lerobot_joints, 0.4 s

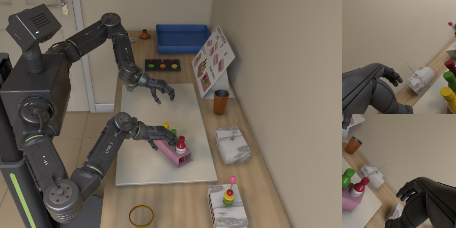R joints 64 66 -62 135 37 -70 60, 502 -192 219, 35 4 -93, 92 18 35, 47, tips 12 9 105, 17 69 105, 4 69 105, -11 70 102, -23 72 92. L joints 111 46 -118 130 23 -59 101, 530 87 219, 43 -15 -89, -87 20 -46, 48, tips 12 -9 105, 20 -69 106, 5 -70 106, -8 -34 55, -18 -33 50. Torso joints 712. Base. Camera 429 -1020 1009, 9 78 -61, 100 -9 3
{"right_j1.pos": 64.4, "right_j2.pos": 65.7, "right_j3.pos": -61.6, "right_j4.pos": 135.4, "right_j5.pos": 36.5, "right_j6.pos": -69.5, "right_j7.pos": 60.0, "right_grip.pos": 59, "right_thumb_x.pos": 12.5, "right_thumb_y.pos": 9.2, "right_thumb_z.pos": 104.5, "right_index_x.pos": 17.4, "right_index_y.pos": 69.2, "right_index_z.pos": 105.5, "right_middle_x.pos": 3.7, "right_middle_y.pos": 69.2, "right_middle_z.pos": 105.1, "right_ring_x.pos": -10.5, "right_ring_y.pos": 69.6, "right_ring_z.pos": 101.9, "right_little_x.pos": -22.7, "right_little_y.pos": 71.8, "right_little_z.pos": 91.8, "left_j1.pos": 111.4, "left_j2.pos": 45.7, "left_j3.pos": -118.2, "left_j4.pos": 129.7, "left_j5.pos": 23.0, "left_j6.pos": -59.3, "left_j7.pos": 100.7, "left_grip.pos": 59, "left_thumb_x.pos": 12.5, "left_thumb_y.pos": -9.1, "left_thumb_z.pos": 104.8, "left_index_x.pos": 19.9, "left_index_y.pos": -69.0, "left_index_z.pos": 105.8, "left_middle_x.pos": 5.4, "left_middle_y.pos": -69.9, "left_middle_z.pos": 105.6, "left_ring_x.pos": -8.0, "left_ring_y.pos": -33.8, "left_ring_z.pos": 55.0, "left_little_x.pos": -18.3, "left_little_y.pos": -32.6, "left_little_z.pos": 49.7, "t1.pos": 711.8, "forward.pos": 0.0, "left.pos": 0.0, "turn_left.pos": 0.0}

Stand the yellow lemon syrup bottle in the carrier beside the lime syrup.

{"done": true}
